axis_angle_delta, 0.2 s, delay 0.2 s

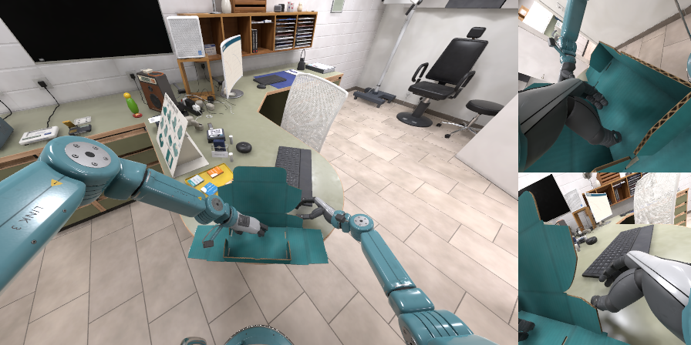R 537 -151 785, 4 89 -46, 100 -5 0, 31, tips 15 24 124, 21 70 125, 4 70 125. L 448 36 768, 23 -3 -97, 3 100 -2, 59, tips 13 -9 124, 20 -82 125, 4 -84 125. Base. Camera 145 1 1376, 72 1 -70, 1 -100 0

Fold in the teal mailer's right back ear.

right position: 0.0 -0.1 -0.2; rotation: -0.47 0.20 -0.86 0.3; gripper: 3.2; thumb: 0.0 -0.1 0.0; index: 0.0 0.0 0.0; middle: 0.0 0.0 0.0
left position: -0.1 0.2 -1.2; rotation: -0.45 0.84 -0.30 0.4; gripper: 5.9; thumb: 0.1 -0.1 0.0; index: 0.0 -0.2 0.1; middle: 0.0 0.1 0.0
base: 0.0 0.0 0.0
